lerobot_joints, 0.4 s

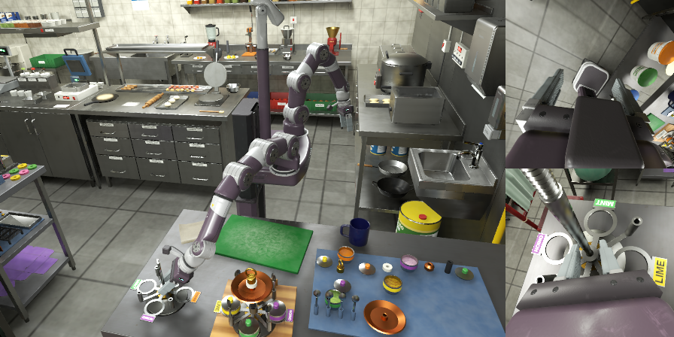R joints 112 76 10 51 -77 34 -67, -289 -728 66, -68 -23 -70, -32 95 0, 37. L joints 46 5 27 114 22 33 -45, 316 387 234, 19 -10 -98, 32 -93 16, 94. Torso joints 828. Base. Camera 275 -1512 1041, -23 84 -50, 97 23 -5
{"right_j1.pos": 112.0, "right_j2.pos": 75.8, "right_j3.pos": 10.3, "right_j4.pos": 50.9, "right_j5.pos": -76.6, "right_j6.pos": 34.0, "right_j7.pos": -67.3, "right_grip.pos": 39, "left_j1.pos": 45.9, "left_j2.pos": 5.4, "left_j3.pos": 26.6, "left_j4.pos": 113.6, "left_j5.pos": 22.1, "left_j6.pos": 33.3, "left_j7.pos": -44.5, "left_grip.pos": 100, "t1.pos": 827.8, "forward.pos": 0.0, "left.pos": 0.0, "turn_left.pos": 0.0}

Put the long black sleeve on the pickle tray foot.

{"right_j1.pos": 111.5, "right_j2.pos": 73.2, "right_j3.pos": 11.9, "right_j4.pos": 53.0, "right_j5.pos": -77.9, "right_j6.pos": 34.1, "right_j7.pos": -65.4, "right_grip.pos": 39, "left_j1.pos": 45.9, "left_j2.pos": 5.4, "left_j3.pos": 26.6, "left_j4.pos": 113.6, "left_j5.pos": 22.1, "left_j6.pos": 33.3, "left_j7.pos": -44.5, "left_grip.pos": 100, "t1.pos": 827.8, "forward.pos": 0.1, "left.pos": 0.0, "turn_left.pos": 0.0}
